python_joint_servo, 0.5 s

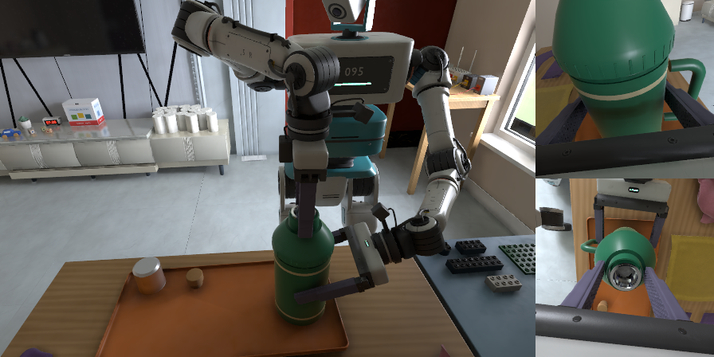R joints 121 26 -121 80 120 -81 136, 527 -173 256, 0 0 -100, 100 -5 0, 65. L joints 47 1 -47 57 -84 58 -73, 527 -178 107, -1 -93 -37, -100 2 0, 113. Torso joints 348. Base. Camera 958 -239 608, -85 0 -53, 2 100 -3
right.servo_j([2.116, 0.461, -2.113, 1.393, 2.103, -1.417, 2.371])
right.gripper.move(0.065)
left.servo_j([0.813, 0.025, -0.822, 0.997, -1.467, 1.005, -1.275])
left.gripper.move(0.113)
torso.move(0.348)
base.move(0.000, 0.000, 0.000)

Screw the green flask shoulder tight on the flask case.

right.servo_j([2.021, 0.500, -1.954, 1.389, 1.986, -1.506, 1.301])
left.servo_j([0.816, 0.024, -0.824, 0.994, -1.470, 1.006, -1.273])
left.gripper.move(0.107)
